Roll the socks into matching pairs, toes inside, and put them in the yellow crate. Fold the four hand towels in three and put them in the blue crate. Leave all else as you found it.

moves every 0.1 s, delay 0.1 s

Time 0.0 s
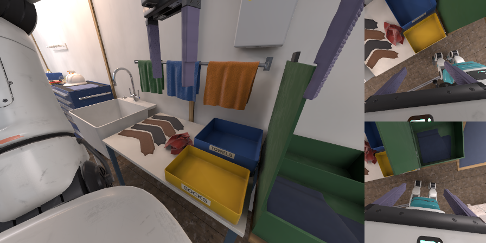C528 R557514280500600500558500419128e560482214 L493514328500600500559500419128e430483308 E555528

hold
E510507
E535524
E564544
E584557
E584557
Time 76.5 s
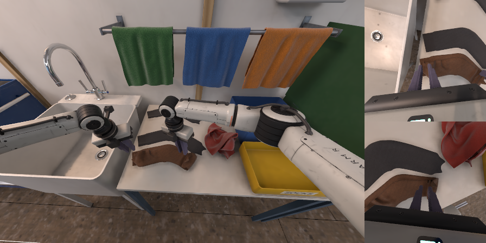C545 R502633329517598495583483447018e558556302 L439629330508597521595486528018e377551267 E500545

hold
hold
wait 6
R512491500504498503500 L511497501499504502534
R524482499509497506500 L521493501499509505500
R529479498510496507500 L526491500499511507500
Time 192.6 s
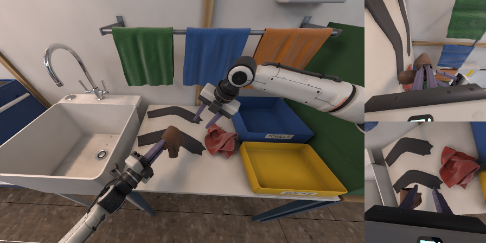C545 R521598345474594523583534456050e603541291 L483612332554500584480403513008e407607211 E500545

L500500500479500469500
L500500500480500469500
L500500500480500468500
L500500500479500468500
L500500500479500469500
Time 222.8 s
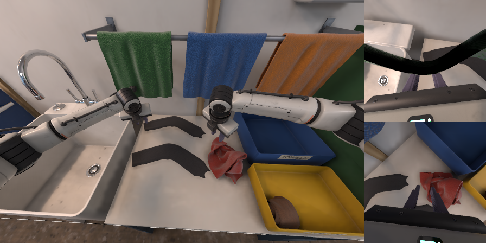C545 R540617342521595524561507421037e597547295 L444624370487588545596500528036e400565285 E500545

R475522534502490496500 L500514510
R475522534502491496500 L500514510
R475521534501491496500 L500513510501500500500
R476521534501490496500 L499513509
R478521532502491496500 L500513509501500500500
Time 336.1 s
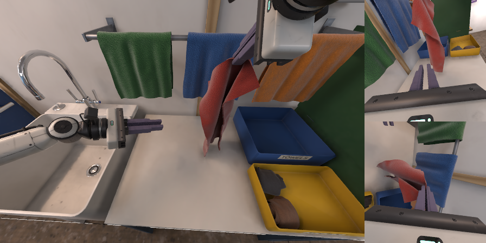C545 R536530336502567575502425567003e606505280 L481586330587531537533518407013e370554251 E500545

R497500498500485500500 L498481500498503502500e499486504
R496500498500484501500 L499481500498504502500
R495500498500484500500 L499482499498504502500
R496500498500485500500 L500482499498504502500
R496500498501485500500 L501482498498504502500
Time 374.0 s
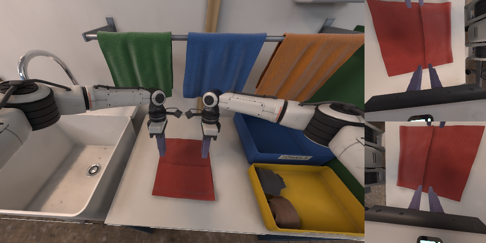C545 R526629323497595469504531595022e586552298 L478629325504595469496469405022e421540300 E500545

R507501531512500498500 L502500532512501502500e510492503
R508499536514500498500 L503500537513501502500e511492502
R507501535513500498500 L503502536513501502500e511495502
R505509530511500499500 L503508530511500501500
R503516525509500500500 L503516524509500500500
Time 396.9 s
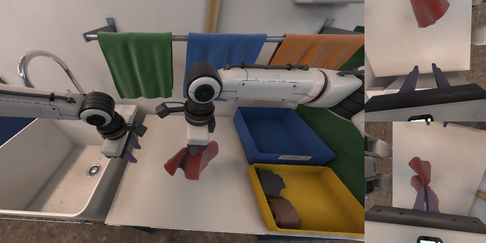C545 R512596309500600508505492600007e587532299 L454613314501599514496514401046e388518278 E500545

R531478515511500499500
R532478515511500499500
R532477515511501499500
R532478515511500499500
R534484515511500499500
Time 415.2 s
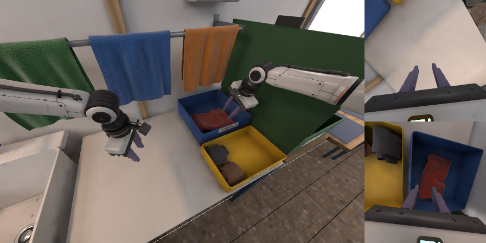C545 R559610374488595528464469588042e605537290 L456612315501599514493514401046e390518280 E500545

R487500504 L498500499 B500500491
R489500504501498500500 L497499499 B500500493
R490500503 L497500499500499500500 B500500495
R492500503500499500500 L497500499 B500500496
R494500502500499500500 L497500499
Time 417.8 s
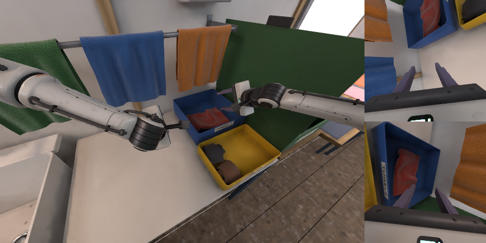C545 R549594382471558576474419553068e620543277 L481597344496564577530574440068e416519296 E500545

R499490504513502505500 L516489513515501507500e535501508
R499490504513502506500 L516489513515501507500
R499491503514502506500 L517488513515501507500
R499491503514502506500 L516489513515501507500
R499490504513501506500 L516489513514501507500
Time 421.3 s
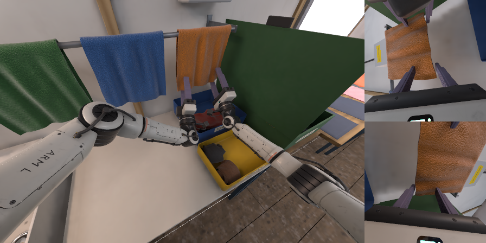C545 R541569406479459589518409462068e588589279 L502571386493460591481591538068e452554300 E500545

hold
L500500500
hold
hold
hold
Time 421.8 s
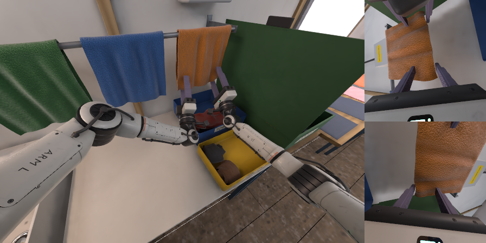C545 R541569406479459589518409462068e588589279 L502571386493460591481591538068e451554300 E500545

hold
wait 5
R500500500500500500490 L500500500500500500490
R500500500500500500490 L500500500500500500490
R500500500500500500490 L500500500500500500490
hold
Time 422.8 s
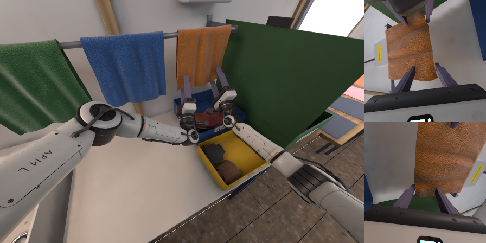C545 R541569406479459589518409462068e588589279 L502571386493460591481590538068e451554300 E500545

L500500500500500500490
L500500500500500500490
L500500500500500500490
R500500500500500500490
R500500500500500500490 L500500500500500500490
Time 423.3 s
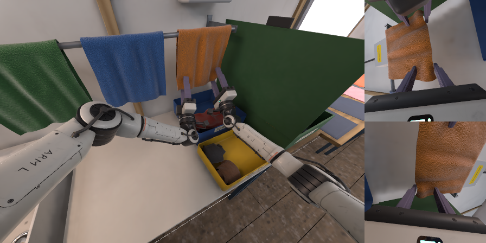C545 R541569406479459589518409462058e588589279 L502571386493460591481590538056e451554300 E500545

R500500500500500500490 L500500500500500500490
R500500500500500500490 L500500500500500500490
R500500500500500500460 L500500500500500500490
R500500500500500500460 L500500500500500500490
L500500500500500500490
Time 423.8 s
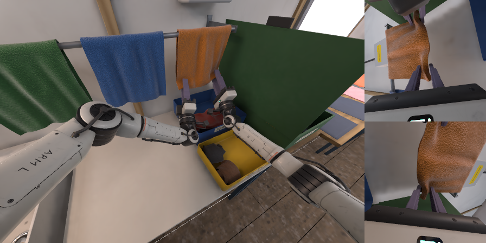C545 R541569406479459589518409462019e588589279 L502571386493460591481590538028e451554300 E500545

L500500500500500500490
L500500500500500500491
L500500500500500500492
L500500500500500500495
hold
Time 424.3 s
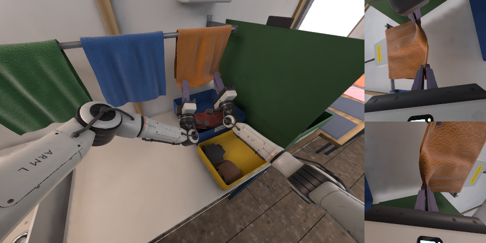C545 R541569406479459589518409462005e588589279 L502571386493460591481590538008e451554300 E500545

hold
hold
hold
hold
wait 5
R506506490496500499500 L504505490496500498500e495502500
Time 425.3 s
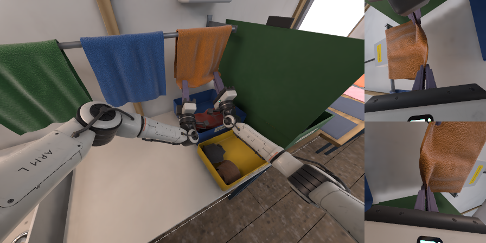C545 R541569406479459589518409462005e588589279 L502571386493460591481590538005e451554300 E500545

R511511481492500497500 L508510479492500496500e492505500
R513512476491500495500 L510511475491500495500e495505500
R513511478491500495500 L509511478491500495500
R511512482491500495500e516507477 L507512482490500495500
R508511485491500495500e524492486 L506513485490499495500
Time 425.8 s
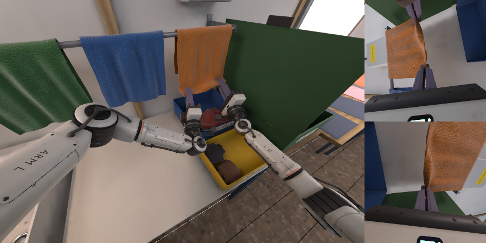C545 R547574396477474594512404476005e595596266 L507576375491475596488596524005e449555300 E500545

R506513485489499495500e533479493 L506514485489499495500
R508517484487499494500 L508516483487500494500
R510519483486500493500 L508517482486499493500
R510520483485500492500 L508517481486499493500
R511520483484500493500 L508517481486499493500
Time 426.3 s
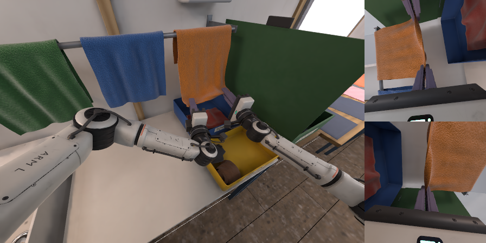C545 R552583386475498597501400498004e613585262 L511585366488499599500600501005e449557300 E500545

R511520482484500493500 L508517481486499493500
R510519482485500493500 L508517481486500493500
R510517483486500494500 L508515482486500494500
R509516484487500494500 L508515483487499494500e504502499
R509515484488500494500 L509514483488499494500e505499500
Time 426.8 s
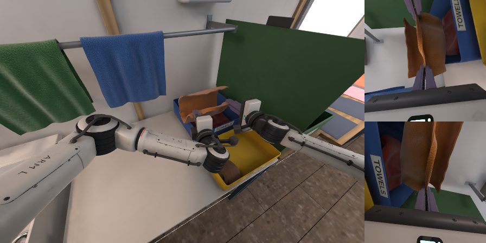C545 R558593376477527593488404525004e625567261 L515594355489527596512596475005e449561299 E500545

R509514483487500494500 L509513483488500494500e504502499
R508514483487500494500 L508513483487500494500e502505498
R508514483487500494500 L508514482487499495500
R509515483487500494500 L508515482487500495500
R509515483488500494500 L508514483488500494500
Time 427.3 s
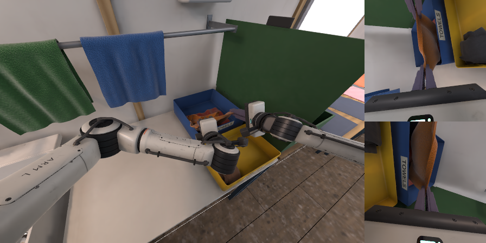C545 R562601367482551584477415546004e629558259 L520601346492550587523585453005e451563298 E500545

R508514483488500494500 L508514483488499494500
R507512486489500495500 L507512485489499495500
R504507493 L504506492
hold
R500500500499500500500
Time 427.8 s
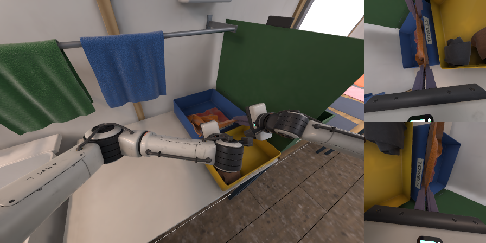C545 R566607360486565575470425559004e630554259 L524607339496563577530575441005e452567296 E500545

hold
hold
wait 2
L499500501
hold
hold
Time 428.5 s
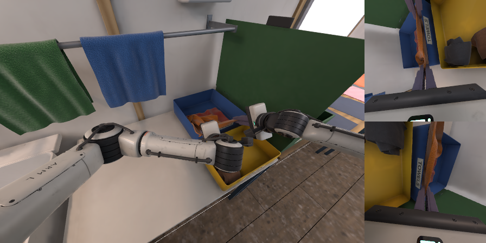C545 R566607360486565575470425560004e630554259 L524607339496563578530575441005e452567296 E500545

hold
R496483509 L496482509
R492464518501500500500 L492464518500500500500
R491457521 L489459521500500501500
R491458521501501500500 L490459521501500501500e492476508
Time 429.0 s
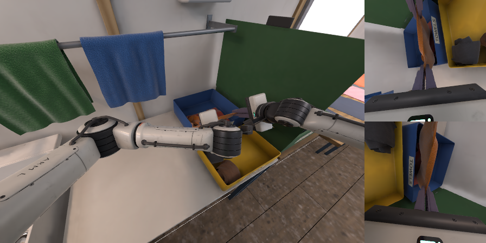C545 R563597365486564575470425559004e629552262 L521597344496563578529575441005e450563298 E500545

R491458522501501501500 L491458521502500500500e491473508
R491459520501500501500 L491458520502500500500e493476506
R493458514502500501500 L493458514501500501500
R496458508503500501500 L495458508502500501500
R497458506e496483508 L496458505502500501500
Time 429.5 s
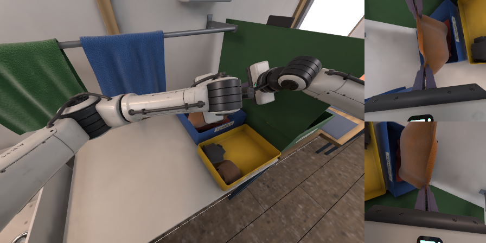C545 R559573375485562577472423557004e623547272 L517573354495561579528577443005e447550301 E500545

R496459506502500501500 L496458505502500501500
R496459506 L495458506502500501500
R496458506502500501500e496492506 L496458506502500501500e501473500
R496458506502500501500e492485509 L496459505503500501500e500484500
R497459505502501501500 L496459505503500501500e500477499
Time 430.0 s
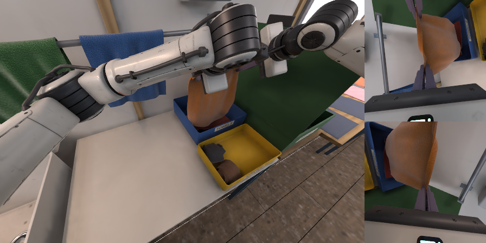C545 R556549378483559579473420554004e620539277 L514549357494557582526580446005e447537302 E500545

R495459499503503501500 L493460503502501501500e495472498
R493459492503504501500 L489459499502503502500e488471497
R492458489503505502500 L488458497503505502500e483467495
R492458488502505502500 L489458497503505502500e480462492
R493460489502505502500 L489460497503505502500e482467491
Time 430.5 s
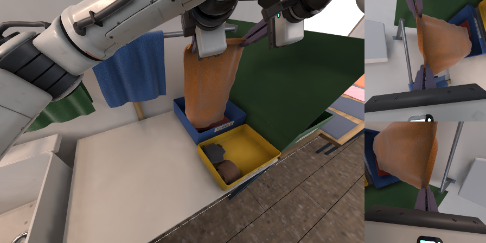C545 R553526375487555583479417552004e615529282 L509526357497553585521583448005e443522301 E500545

R492462487503505502500 L488462497502505502500e484478493
R486476478502507502500 L482475492502507502500e475489495
R479489469501509501500 L476489486502509502500e461493493
R475495466501510501500 L473495483501510501500e456498492
R476496465501510501500 L474496483500510501500
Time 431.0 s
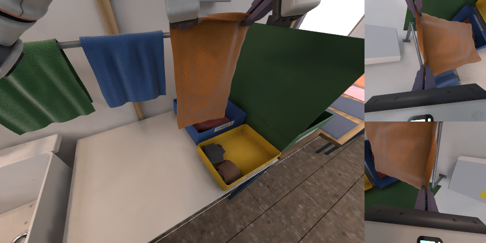C545 R545512362496551586488415551004e609519285 L500512352507550587511586450005e429511296 E500545

R477496465501510501500e480473504 L475497483500509502500
R477497465500510502500e479462497 L475496484501509502500
R476496464500510502500e478457491 L474496483501510502500
R478496467500509502500e476458488 L476497484500509502500
R488498480499506501500e485474491 L485498491500505501500
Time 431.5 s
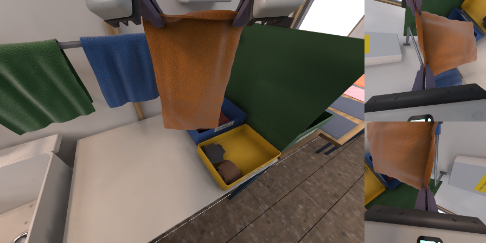C545 R532510343512549586500413549004e597502285 L485510343522549585500587450005e408515291 E500545

R497500494 L496499498
hold
hold
hold
hold
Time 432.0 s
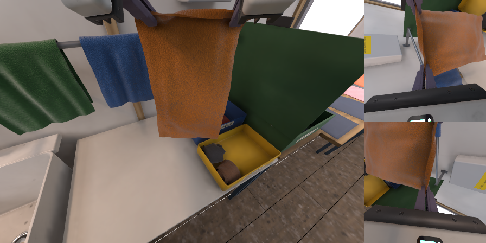C545 R530510339514550585502414550004e593495282 L483510341524549584498587450005e403516289 E500545

hold
hold
hold
hold
hold
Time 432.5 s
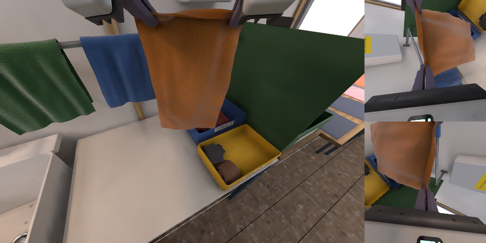C545 R530510339514550585502414550004e593496283 L483510341524549584498587450005e403517289 E500545

hold
hold
hold
hold
hold
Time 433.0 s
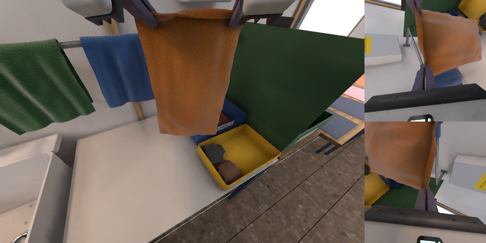C545 R530510339514550585502414550004e593496283 L483510341524549584498587450005e403517289 E500545

hold
hold
hold
hold
hold
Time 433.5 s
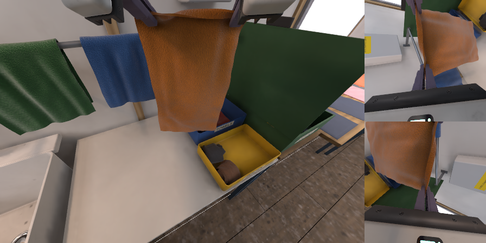C545 R530510339514550585502414550004e593496283 L483510341524549584498587450005e403517289 E500545

hold
hold
hold
hold
hold
